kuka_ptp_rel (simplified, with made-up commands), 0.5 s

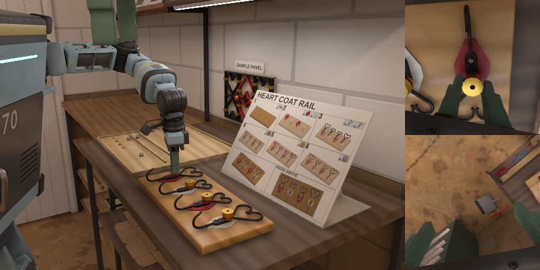R joints 147 57 -101 98 -60 113 -135, 379 -336 459, 0 0 -100, 0 100 0, 110. L joints 102 56 -114 114 81 -69 69, 397 286 56, 0 0 -100, -17 99 0, 27. Torso joints 504. Base. Camera 454 -714 457, 3 96 -29, 100 -4 -2

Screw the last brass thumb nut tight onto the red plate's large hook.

R: PTP_REL {A1 0.35, A2 0.03, A3 0.18, A4 -0.01, A5 0.09, A6 0.21, A7 0.08}
L: PTP_REL {A1 3.21, A2 -0.66, A3 -3.45, A4 0.07, A5 1.34, A6 1.49, A7 -59.87}
L: GRIP(16.7)
SET_torso({t1 -1.2})
